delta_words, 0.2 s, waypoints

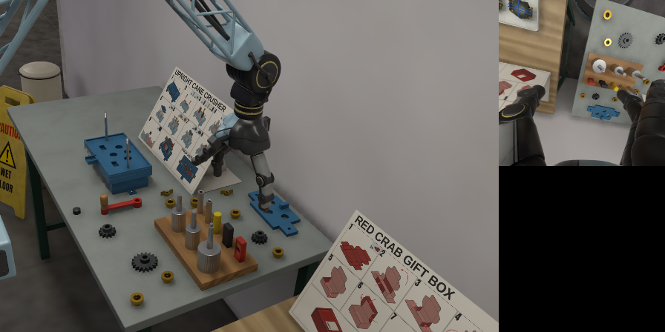R 43 647 985, -1 100 1, -67 -1 74, 134, tips 0 -81 176, 30 121 160, 0 77 179, -30 121 160. Base. Camera 973, 5 52 85, 100 -10 0

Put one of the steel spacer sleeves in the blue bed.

R left 16 down 23 away 47 ccw 6 close 15t500507500i500504496m500490500r500504496 B500500500
